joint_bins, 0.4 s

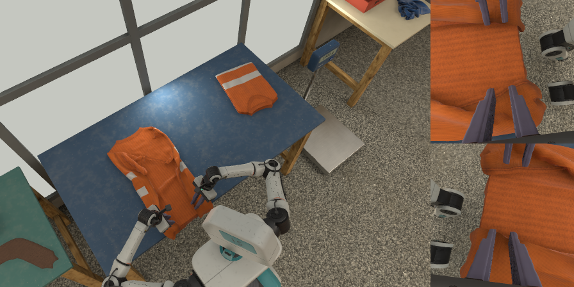R joints 62 39 -65 115 -97 80 -22, 400 -47 26, 0 44 -90, 100 1 0, 22. L joints 63 45 -61 116 -94 86 -24, 405 102 37, 0 -37 -93, -100 -1 0, 23. Torso joints 273. Base. Camera -91 250 1684, 38 -32 -87, -60 -80 3

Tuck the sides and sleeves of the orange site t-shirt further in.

136 131 135 125 140 136 123 57 137 120 123 124 124 140 134 74 128 128 128 128
